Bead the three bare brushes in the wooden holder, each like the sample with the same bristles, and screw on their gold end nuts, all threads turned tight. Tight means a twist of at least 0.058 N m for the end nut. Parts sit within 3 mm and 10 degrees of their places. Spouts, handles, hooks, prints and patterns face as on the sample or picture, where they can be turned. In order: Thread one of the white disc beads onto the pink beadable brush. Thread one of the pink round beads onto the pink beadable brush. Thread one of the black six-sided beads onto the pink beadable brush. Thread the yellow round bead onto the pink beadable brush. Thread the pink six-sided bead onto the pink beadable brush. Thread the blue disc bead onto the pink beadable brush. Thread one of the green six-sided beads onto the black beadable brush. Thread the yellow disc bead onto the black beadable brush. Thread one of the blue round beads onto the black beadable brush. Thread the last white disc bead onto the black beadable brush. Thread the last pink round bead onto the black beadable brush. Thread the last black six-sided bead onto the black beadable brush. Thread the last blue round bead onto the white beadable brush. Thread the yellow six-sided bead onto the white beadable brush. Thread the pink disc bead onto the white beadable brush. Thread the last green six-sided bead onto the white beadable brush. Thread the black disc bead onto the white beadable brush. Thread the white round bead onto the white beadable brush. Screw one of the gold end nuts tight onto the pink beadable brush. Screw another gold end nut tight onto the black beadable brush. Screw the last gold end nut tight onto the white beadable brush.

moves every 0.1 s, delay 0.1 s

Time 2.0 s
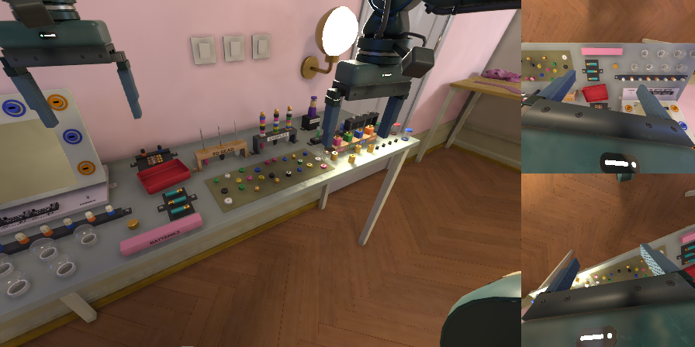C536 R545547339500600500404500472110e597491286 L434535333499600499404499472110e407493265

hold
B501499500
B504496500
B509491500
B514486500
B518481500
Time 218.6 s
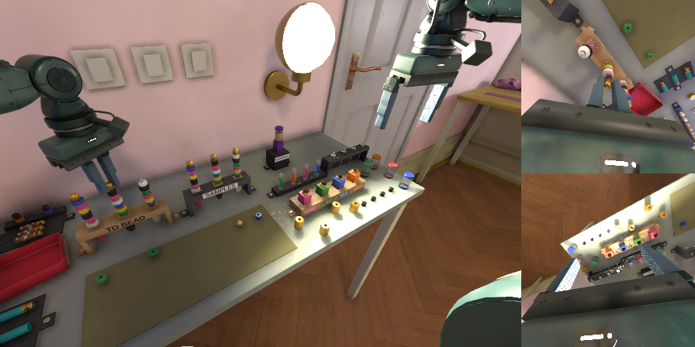C536 R577546357500600500404500472110e604500288 L420575339500600500451500413016e390523270

L500503500500559500500
L500503500500559500500e500503501
L500503500500559501500
L500503500500559501500
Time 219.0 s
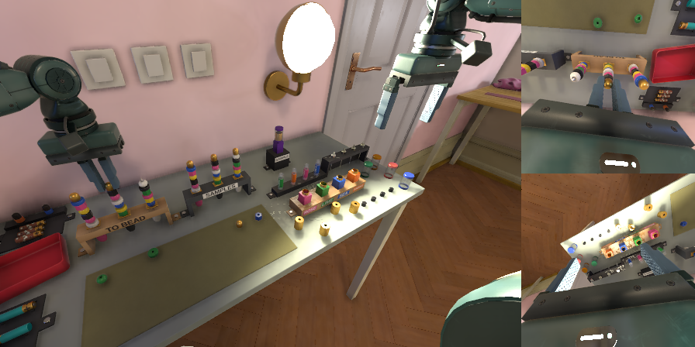C536 R577546357500600500404500472110e604500288 L420575339501600500401501488015e389525271

L500503500500559501500
L500503500500559501500e500503501
L500503501500558501500
L500503501500559500500
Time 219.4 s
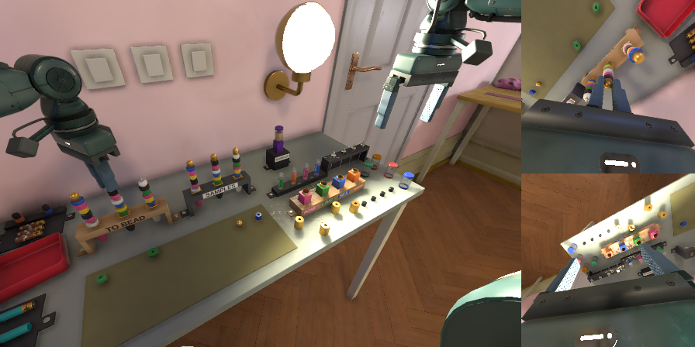C536 R577546357500600500404500472110e604500288 L420575339500600500418500557015e389527271

L500503500500559500500e499502499
L500503500501558500500
L500503500501558501500
L500503501500559501500
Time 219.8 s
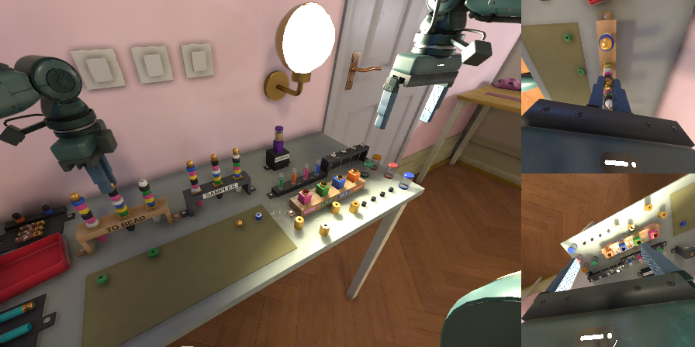C536 R577547357500600500404500472110e604500288 L420575339501600500487500599015e389528271

L500503501500559501500e500503500
L500503500500559500500
L500502500501558500500
L500502500500558500500e499503499
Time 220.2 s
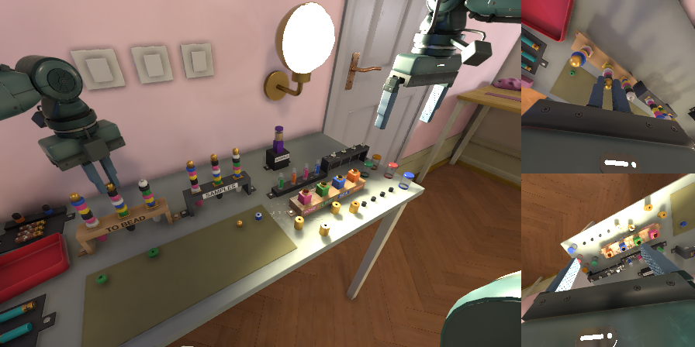C536 R577547357500600500404500472110e604500288 L420575339500600500565500576015e389529272

L501502500500558501500
L500502500500559501500
L500502500500555501500e500501500
L500502500500535500500
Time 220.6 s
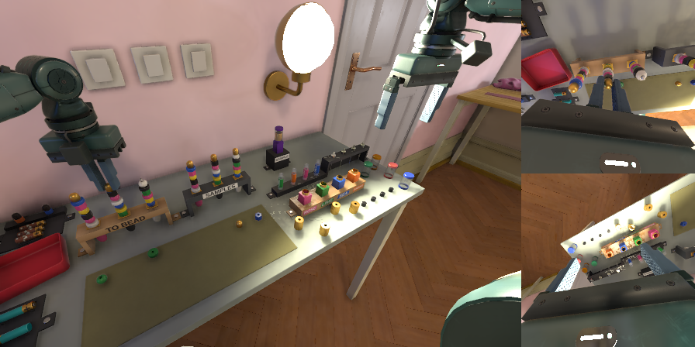C536 R577547357500600500404500472110e604500288 L420576339500600500600500503015e389531272

L500502500500514500500
hold
hold
L500502500500500500510
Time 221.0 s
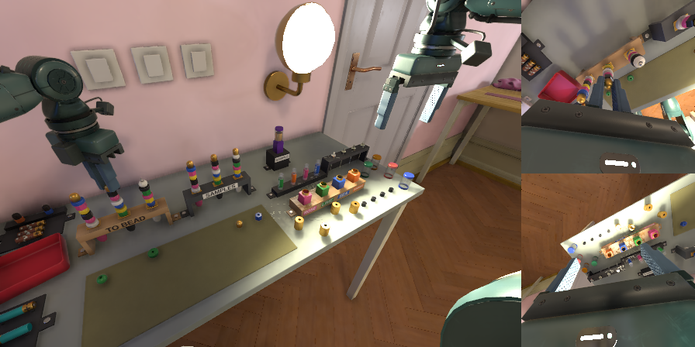C536 R577547357500600500404500472110e605500288 L420576339500600500596500471015e389531272

L500502500500500500508
L500502500
hold
L500500500500496500500
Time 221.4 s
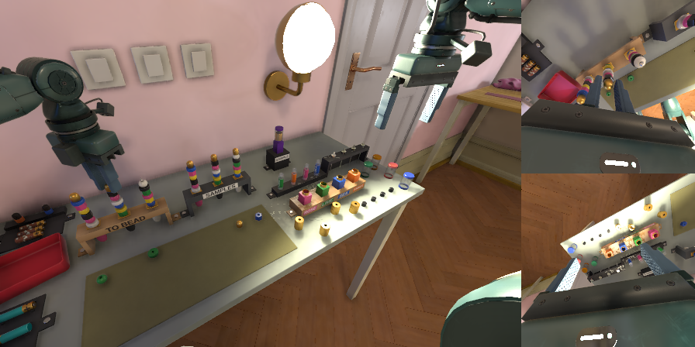C536 R577547357500600500404500472110e605500288 L420576339500600500596500471023e389531272

L500500500500476500500
L500499500500455500500
L500499500500444500500e500496499
L500499500500442500500
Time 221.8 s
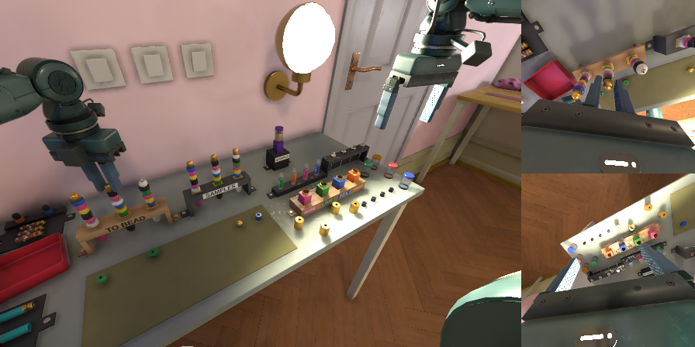C536 R577547357500600500404500472110e605500288 L420576339500600500600500502023e389531272

L500499500500442500500
L500499500500442499500e501496501
L500500500500441499500
L500499500499441500500
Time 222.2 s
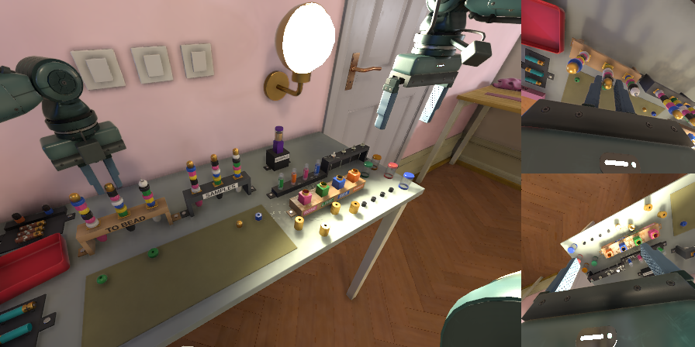C536 R577547357500600500404500472110e605500288 L420576339500600500566500575023e389529271

L500500500499441500500e501495499
L500500500500442500500
L500500500500442500500
L500500500500441499500
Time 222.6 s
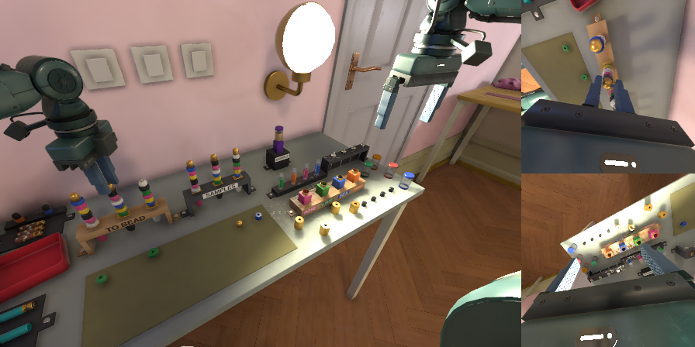C536 R577547357500600500404500472110e605500288 L420576339500600500488500599023e389528271

L501500500500441499500e500496499
L501500500500442499500
L500500500500442500500
L500501500499442500500e501496499
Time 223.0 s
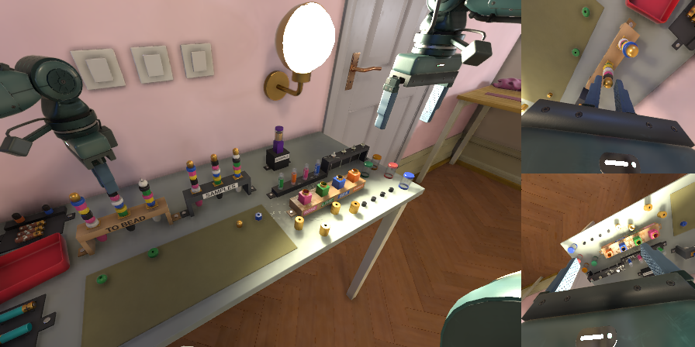C536 R577547357500600500404500472110e605500288 L420576339500600500418500558023e389527271

L500500500499441499500
L500499500500441499500
L500500500500441500500e500495498
L500500500500442500500
